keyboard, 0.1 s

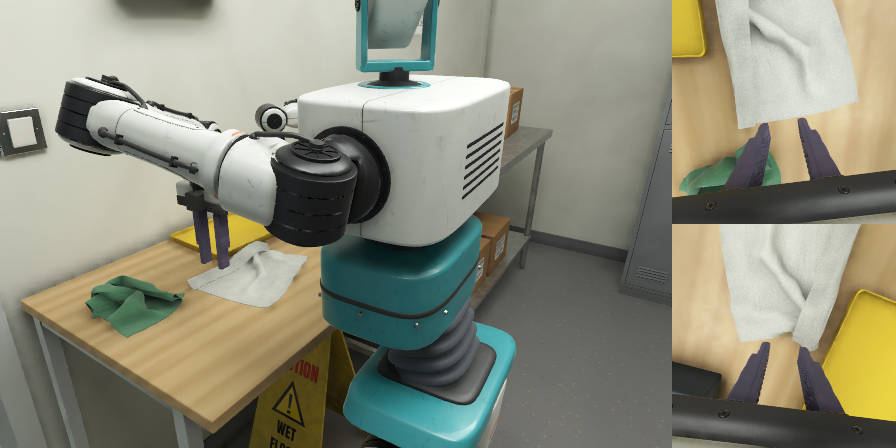R -151 453 1095, -1 100 1, -90 -1 44, 38. L -258 452 899, -1 100 0, 86 0 -51, 39. Base. Camera 536, 0 38 92, 100 1 0

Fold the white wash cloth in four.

R> d3 f1 s2 q1 L> d12 r1 s5 q1
